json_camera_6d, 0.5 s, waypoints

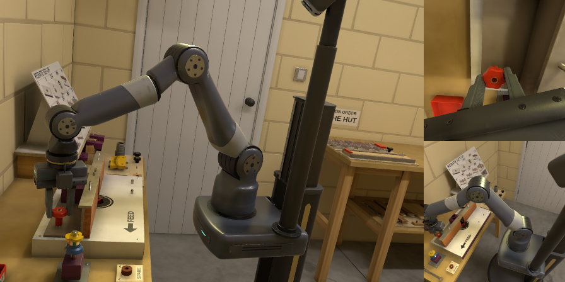R -370 170 919, -15 95 26, 83 -3 56, 35. Base. Camera 542, 15 -95 -26
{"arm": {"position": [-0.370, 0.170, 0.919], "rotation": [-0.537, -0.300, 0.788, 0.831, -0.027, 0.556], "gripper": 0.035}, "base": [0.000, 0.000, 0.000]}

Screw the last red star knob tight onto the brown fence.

{"arm": {"position": [-0.370, 0.169, 0.920], "rotation": [0.512, -0.151, 0.845, 0.845, 0.265, -0.465], "gripper": 0.026}, "base": [0.000, 0.000, 0.000]}
